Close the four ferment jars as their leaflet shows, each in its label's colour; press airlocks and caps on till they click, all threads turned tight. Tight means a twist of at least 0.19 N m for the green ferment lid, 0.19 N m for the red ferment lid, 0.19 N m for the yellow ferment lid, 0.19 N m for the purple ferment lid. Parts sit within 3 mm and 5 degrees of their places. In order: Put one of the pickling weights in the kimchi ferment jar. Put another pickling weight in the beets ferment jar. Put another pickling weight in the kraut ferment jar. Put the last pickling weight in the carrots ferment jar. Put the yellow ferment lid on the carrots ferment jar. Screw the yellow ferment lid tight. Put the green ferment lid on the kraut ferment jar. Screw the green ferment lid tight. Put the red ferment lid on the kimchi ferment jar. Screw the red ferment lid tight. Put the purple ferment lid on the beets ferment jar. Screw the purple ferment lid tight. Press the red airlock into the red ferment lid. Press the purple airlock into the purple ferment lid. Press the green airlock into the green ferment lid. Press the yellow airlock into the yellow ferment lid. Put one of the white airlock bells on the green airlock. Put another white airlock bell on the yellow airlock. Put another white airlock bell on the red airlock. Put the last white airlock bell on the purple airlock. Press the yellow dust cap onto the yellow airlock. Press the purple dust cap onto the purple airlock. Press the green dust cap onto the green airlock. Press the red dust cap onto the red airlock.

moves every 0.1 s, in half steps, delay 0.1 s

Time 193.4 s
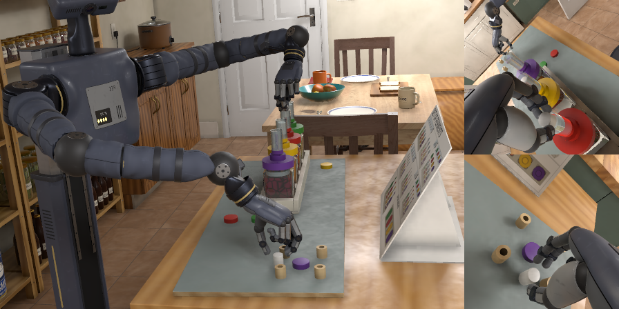C516 R519653586500600500599500487026t515526625i523566625m506568625r490540566l479539560e416590587 L536605741499600499538502592016t515471625i524439626m507439626r490457556l478458551e488571809

R500504500t500505500i500496500m500495500 L500484500t500503500i500496500m500496500
Rt500505500i500495500m500495500 L501466502500498500500t500507500i500491500m500491500r500501502l500501501
Rt501500500i501500500m500495500 L507444505500496500500t500514500i500484500m500484500r501503503l500501503
Rm500495500 L516436510500494500500r500502506
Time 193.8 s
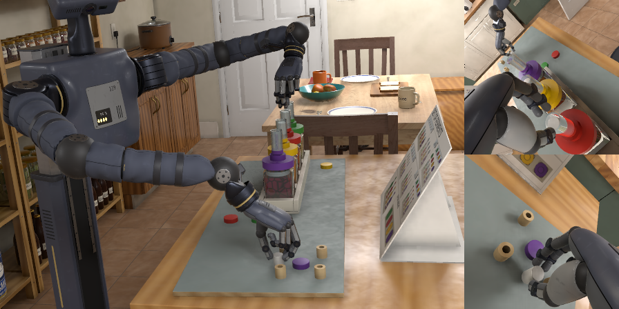C516 R519654587500600500599500487017t514530625i524563626m506562625r490540566l479539560e416591587 L536599742499600499537502593029t515476625i524432626m507432626r490458557l478459552e489570808

Rt500503499i500498499m501500500 L533460522500492500500r500501504l501501506
R500498500t500510498i499495499m500499499r500500499l500500499 L550500534500488500500t500502500
R500486503t500513497i499493499m500498498r500500497l500500497 L564546541502486499500r500500502l500500503
R502470509t501510498i499495499e498480494 L569580545502484499500r500500502l500500502
